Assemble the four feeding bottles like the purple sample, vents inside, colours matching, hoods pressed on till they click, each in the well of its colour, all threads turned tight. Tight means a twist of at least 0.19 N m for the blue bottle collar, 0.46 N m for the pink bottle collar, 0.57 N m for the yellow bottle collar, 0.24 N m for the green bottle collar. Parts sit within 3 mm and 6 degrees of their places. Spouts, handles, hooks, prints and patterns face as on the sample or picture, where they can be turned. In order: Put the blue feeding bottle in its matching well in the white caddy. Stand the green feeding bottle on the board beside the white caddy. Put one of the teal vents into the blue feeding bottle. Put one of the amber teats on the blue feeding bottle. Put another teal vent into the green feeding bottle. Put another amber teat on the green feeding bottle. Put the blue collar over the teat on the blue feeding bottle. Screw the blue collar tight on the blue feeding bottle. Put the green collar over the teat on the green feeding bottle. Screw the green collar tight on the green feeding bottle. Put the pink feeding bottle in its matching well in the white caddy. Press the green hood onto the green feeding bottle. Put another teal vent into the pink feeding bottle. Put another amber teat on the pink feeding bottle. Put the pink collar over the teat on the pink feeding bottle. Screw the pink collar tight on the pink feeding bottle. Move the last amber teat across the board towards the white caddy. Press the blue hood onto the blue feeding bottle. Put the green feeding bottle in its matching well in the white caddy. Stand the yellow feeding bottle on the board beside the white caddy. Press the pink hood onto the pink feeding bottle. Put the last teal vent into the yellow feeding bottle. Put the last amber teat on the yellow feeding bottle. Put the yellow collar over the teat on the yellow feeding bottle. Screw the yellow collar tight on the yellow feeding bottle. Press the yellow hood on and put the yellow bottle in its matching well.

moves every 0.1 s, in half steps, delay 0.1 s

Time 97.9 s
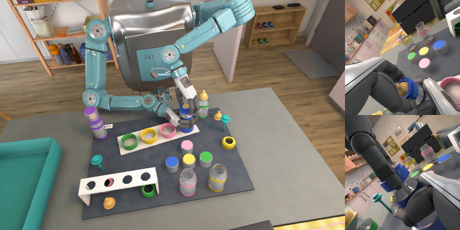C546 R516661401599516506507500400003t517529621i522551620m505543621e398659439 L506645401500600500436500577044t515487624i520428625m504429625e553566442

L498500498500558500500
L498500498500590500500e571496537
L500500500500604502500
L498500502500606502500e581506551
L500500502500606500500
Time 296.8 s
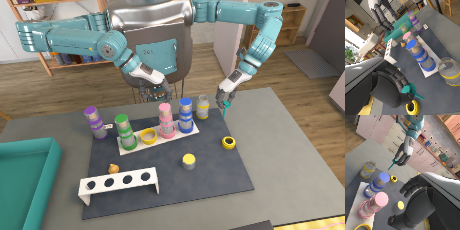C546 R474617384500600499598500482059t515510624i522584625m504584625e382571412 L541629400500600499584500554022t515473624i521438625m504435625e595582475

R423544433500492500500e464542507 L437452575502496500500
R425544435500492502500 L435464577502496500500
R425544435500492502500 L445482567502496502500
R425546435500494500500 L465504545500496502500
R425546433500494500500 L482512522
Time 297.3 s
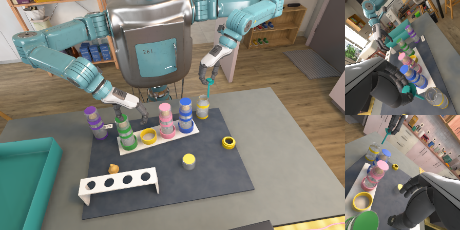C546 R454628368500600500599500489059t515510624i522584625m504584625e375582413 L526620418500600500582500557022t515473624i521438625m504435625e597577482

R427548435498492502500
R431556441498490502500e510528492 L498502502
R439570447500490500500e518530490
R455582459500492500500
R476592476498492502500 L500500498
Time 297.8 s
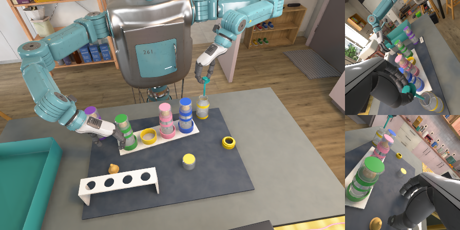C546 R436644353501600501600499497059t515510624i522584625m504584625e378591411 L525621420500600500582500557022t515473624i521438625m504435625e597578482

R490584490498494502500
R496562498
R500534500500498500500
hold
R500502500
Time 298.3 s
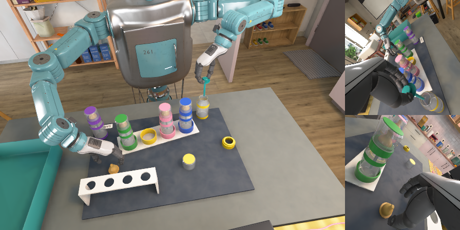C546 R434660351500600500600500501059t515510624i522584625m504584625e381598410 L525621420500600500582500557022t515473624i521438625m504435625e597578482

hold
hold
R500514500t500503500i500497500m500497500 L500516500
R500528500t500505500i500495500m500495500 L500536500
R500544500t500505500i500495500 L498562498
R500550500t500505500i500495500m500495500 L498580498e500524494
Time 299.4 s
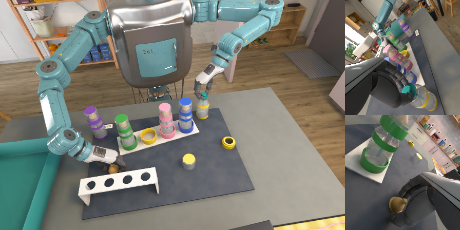C546 R434672351500600500600500501045t515517624i521576625m504577626e384604410 L525643419500600500582500557022t515473624i521438625m504435625e598586480

R500500500t500507499i500495499m500496499
Rt500501500i500499500m500499500
Rt500499500i500501500
hold
Rt500504500i500496500m500495500 Lt501491497i499505498m500502499
Rt500504500i500496500 Lt500502499i500494500m500492500
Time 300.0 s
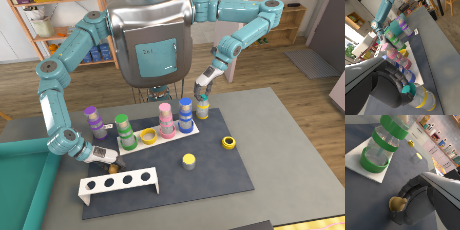C546 R434672351500600499600500501041t515519624i521575625m504575625e384604410 L525644419500600500582500557021t515473624i521438625m504436625e598587480

Rt500504500i500496500m500495500 Lt500515501i500481501m500482501
Rt500504500i500496500m500495500 Lt500520501i500478501m500480501
Ri500496500m500495500 Lt500518501i500481500
Rt500504500i500496500m500495500 Li500491499
Rt500504500i500496500m500495500 Lt500503499i500497499
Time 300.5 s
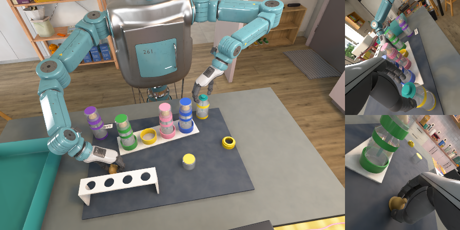C546 R434672351500600499600500501027t515525624i521568625m504566625e384604410 L525645419500600500582500557061t515491625i521415626m504416626e598587480

Rt500499500i500501500m500495500
Rt500501500i500499500m500499500
Rt500506499i500497499m500499499
Rt501512498i500494499m500499499
Rt500509498i500495499
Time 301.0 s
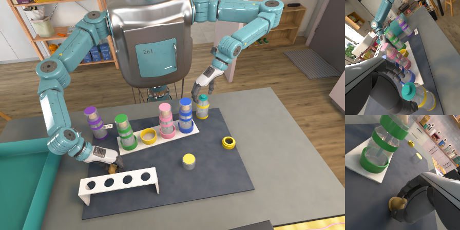C546 R434672351500600499600500501025t515525625i521567625m504564625e384604410 L525645419500600500582500557063t515492624i521414625m504415626e598587480

R500492500t500509498i499495499m500497499 L500492500
R500476500i499494499 L500480500
R500448500500496500500e490468496 L510476484500498500500
R500418500500492500500t501509498e490454496 L527484456500496500500
R500398500500490500500i500494498e492450496 L539502431500496500500
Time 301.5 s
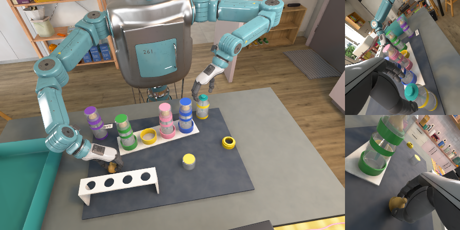C546 R434664351500600499600500503024t515527624i521567626m504564625e382598410 L526641417500600500581500558063t515492624i521414625m504415626e597586479

R502390500502490500500i500493498e498450498 L545522421500496500500
R504390504502488500500e502450498 L549536419500494500500
R514392512500486500500t501510497 L549540417
R534406527500486500500m500496498 L549540417500496498500
R559430545500486500500 L547540419500494498500e471522454
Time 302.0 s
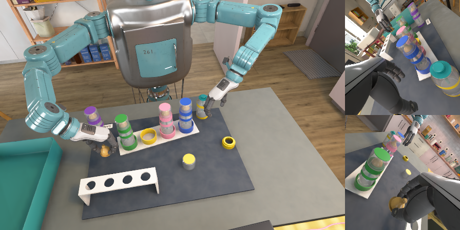C546 R436636352500600499599500514024t515527624i521567625m504564625e381586409 L538648396499600501579500561063t515492624i521414625m504415626e592591469

R577458559502486500500 L545544423498494500500e469524455
R585478567502488500500t501511498i499493498 L543550427498494500500
R589490568500488500500e512488498 L533548445
R589494570500488500500e522486494 L519538468498496498500
R589494570502488498500t501512497i500492498e530488491 L510524486
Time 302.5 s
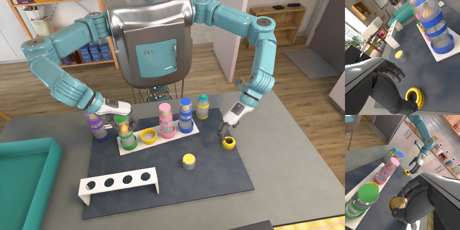C546 R457628368500600499597501525023t515527624i521566625m504564625e385582408 L548660379499600501577500564063t515492624i521414625m504415626e584598459

R589494570502488498500e536492489 L504512496
R589494568500490500500e542490489
R589496568500490500500e548490489
R589494568500488498500e558488489
R589494570500488498500e562488491 L500500500
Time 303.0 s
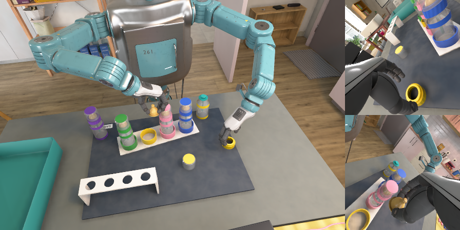C546 R480626386500600499594501535023t515527624i521566625m504564625e397579405 L548662378500600500576500565063t515492624i521414625m504415626e583599459

R589492570500488500500e570490493
R589494568500488500500e572490497
R589494568500488498500e576488501
R589494568502490498500e580490505
R589498568502490500500e586498509
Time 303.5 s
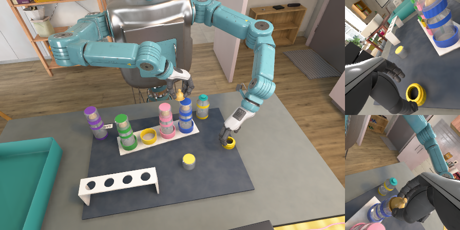C546 R504625404500600499589500545023t515527624i521566625m504564625e417575404 L548662377500600500576500565063t515492624i521414625m504415626e583599459

R587506568500488500500e588500514
R579524563500486498500e580510517
R563552549500486498500
R541568531500488500500
R518558512500492500500
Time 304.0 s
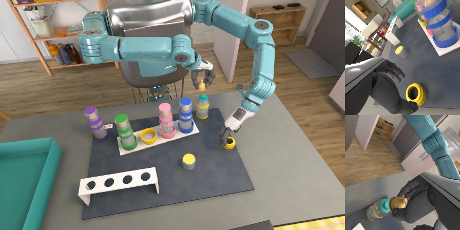C546 R524632419500600500584500555023t515527624i521566625m504564625e436581408 L548662378500600500576500565063t515492624i521414625m504415626e583599459

R504536504500496498500
hold
hold
hold
R498512498 L500512500
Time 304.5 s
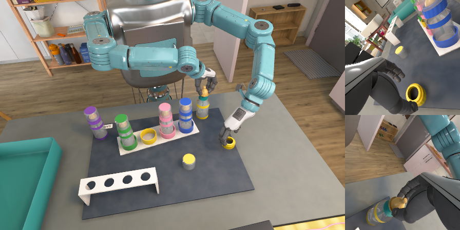C546 R526638420500600500582500557023t515527624i521566625m504564625e437584408 L548662377500600500576500565063t515492624i521414625m504415626e583599459

R496524500 L500524500
R496528500 L500538500
R498522500 L500544500
R500514500 L500540500
L500526500
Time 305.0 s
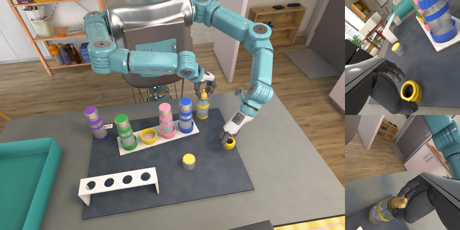C546 R525643420500600500582500557023t515527624i521566625m504564625e436587407 L548670378500600500576500565063t515492624i521414625m504415626e581604458

L500512500
hold
hold
hold
Rt501506499i499496499m500498500 Lt500493500i500506500m500505499
Rt500499500i500499500m500499500
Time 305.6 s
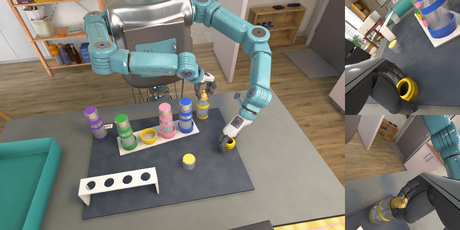C546 R525644420500600500582500557023t515527624i521566625m504564625e436587407 L548672378500600500576500565062t515491624i521415625m504415626e581605458

Ri500501500m500501500 Li500506500m500505499
Rt500499500i500502500m500502500 Lt500495500i500505500m500505500
Rt500499500i500503500m500503500 Li500505500
Rt500498500i500503500m500503500 Lt500496500i500505500m500504500
Rt500492500i500508500m500510500 Lt500501500i500500501m500499500
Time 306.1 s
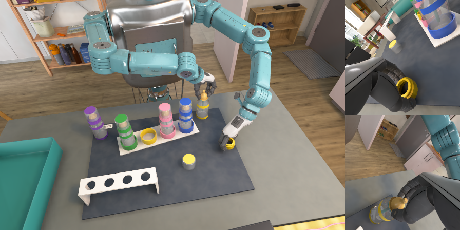C546 R525644420500600500582500557029t515524624i521570625m503567625e436587407 L548672378500600500576500565048t515485624i521422625m504422625e581605458

Rt500487500i500513500m500515500 Lt501486498i500508499m500504499
Rt500485500i500515500m501517500 Lt502471494i499517497m500508498
Ri500510500 Lt503461488i499525493m500513496
Lt503463489m500513497
Rm500502500 Lt503462488i499527493m501515497
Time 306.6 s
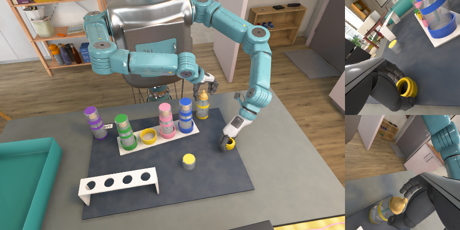C546 R525644420500600500582500557062t515508624i521585625m504585625e436587407 L548672378500600500576500565044t515482624i521423625m504423625e581605458

hold
Li499526493
R500494500 L500492500t504461487
R500480500 L500478500
R496458500500498500500e498468500 L498454504
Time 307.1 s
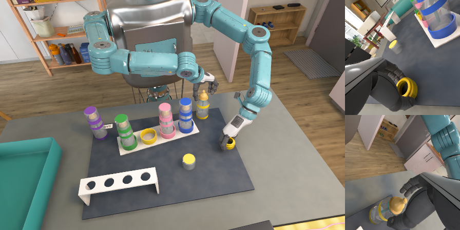C546 R525642420500600500582500557063t515507624i521586625m504586625e436586407 L548670378500600500576500565044t515482624i522424625m504424625e582604458

R492434500e494456500 L494426510500498500500
R472430498500496500500 L486410524
R442442495500494500500 L475408542502496500500e533440531
R414466491500492500500 L465420559e535442541
R402486490500492502500 L459428569500498500500e533448547
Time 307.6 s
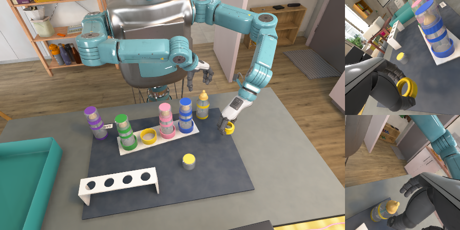C546 R514628419501600500580500560063t515507624i521586625m504586625e425578405 L544649386501600500574500567044t515482624i522424625m504424625e589590465

R402506490500492502500 L457436575500498502500
R408518492500494502500 L457438579502496502500
R428526493500494500500 L455442579
R456526495 L453442579502498500500
R482522498502498502500 L453452579500498500500
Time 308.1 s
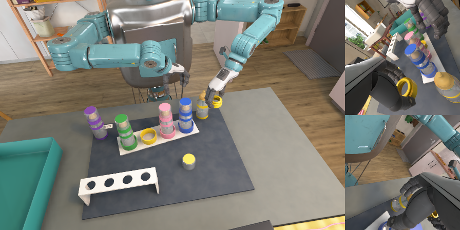C546 R494632417501600499576500565063t515507624i521586625m504586625e406581404 L532633406500600500573500569044t515482624i522424625m504424625e596581477

L455472581500496500500e513478536
R500504500 L463496565
L479518536502498502500
L492524512
L498516502
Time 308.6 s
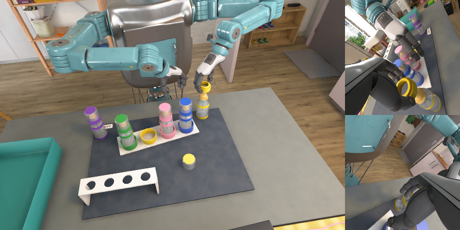C546 R493633417500600500576500565063t515507624i521586625m504586625e406582404 L525632420500600500571500571044t515482624i522424625m504424625e598580483

R500498500
hold
hold
L502516498
L502532500
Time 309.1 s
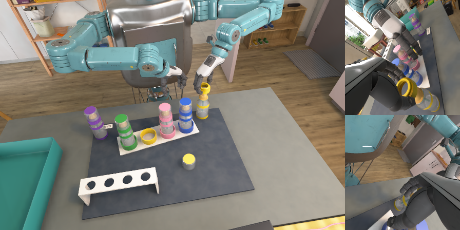C546 R493633417500600500576500565063t515507624i521586625m504586625e406582404 L525634420500600500571500570044t515482624i522424625m504424625e598581482

L502542500
L502540500
L502532500
L500520500
L500512500
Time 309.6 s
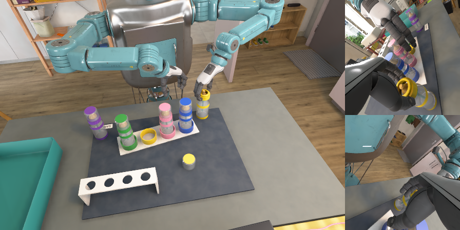C546 R493633417500600500576500565063t515507624i521586625m504586625e406582404 L525643420500600500571500570044t515482624i522424625m504424625e598585482

L500508500
L500510500
L500514500
L500514500
hold
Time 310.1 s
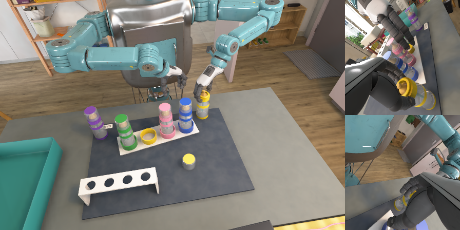C546 R493633417500600500576500565063t515507624i521586625m504586625e406582404 L525644420500600500571500570044t515482624i522424625m504424626e598585481

Lt505461487
L500510500500500500500
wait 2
L502502502
L502496502
L500496504
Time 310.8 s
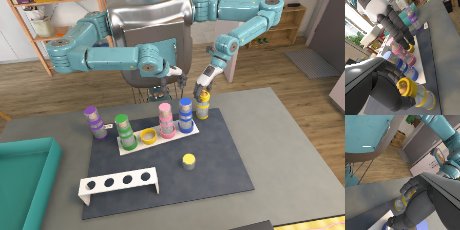C546 R493633417500600500576500565063t515507624i521586625m504586625e406582403 L525644420500600500571499570044t516482624i522424625m504424626e598585481

L500498506
L500504504
L500508502
L500510500
L500510500e500496498
